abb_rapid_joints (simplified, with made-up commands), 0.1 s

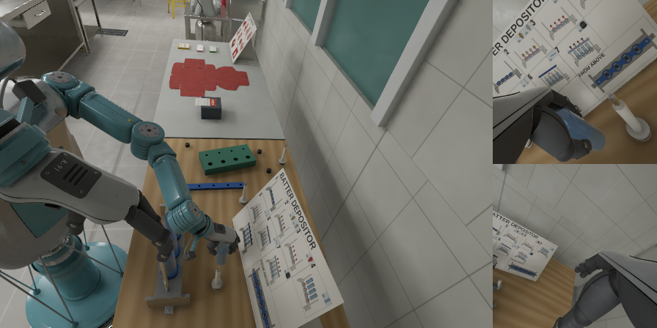R joints 121 31 -50 73 66 -114 32, 553 -250 542, 0 0 -100, 100 0 0, 96, tips 15 -12 123, 21 106 124, 4 106 125. L joints 84 -6 -90 47 40 -77 87, 651 6 75, 0 0 -100, -90 -44 0, 34, tips 15 -22 124, 24 -71 125, 6 -71 125. Torso joints 261. Base. Camera 707 -406 856, -4 73 -69, 98 16 11
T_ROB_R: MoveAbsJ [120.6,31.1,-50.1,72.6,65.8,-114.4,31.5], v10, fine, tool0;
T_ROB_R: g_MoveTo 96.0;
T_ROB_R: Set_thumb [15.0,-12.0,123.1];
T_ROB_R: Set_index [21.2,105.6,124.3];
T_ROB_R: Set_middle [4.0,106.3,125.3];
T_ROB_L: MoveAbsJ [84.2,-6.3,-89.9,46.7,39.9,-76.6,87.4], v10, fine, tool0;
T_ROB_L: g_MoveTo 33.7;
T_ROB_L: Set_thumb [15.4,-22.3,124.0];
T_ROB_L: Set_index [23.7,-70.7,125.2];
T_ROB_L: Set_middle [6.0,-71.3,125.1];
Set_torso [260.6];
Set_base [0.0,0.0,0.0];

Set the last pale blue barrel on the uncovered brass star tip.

T_ROB_L: MoveAbsJ [85.5,-5.5,-89.0,48.7,40.4,-78.5,87.0], v100, fine, tool0;
T_ROB_L: g_MoveTo 19.0;
T_ROB_L: Set_thumb [16.0,-33.1,121.8];
T_ROB_L: Set_index [22.7,-63.6,124.0];
T_ROB_L: Set_middle [6.2,-65.5,123.5];
Set_base [-0.1,0.0,0.0];
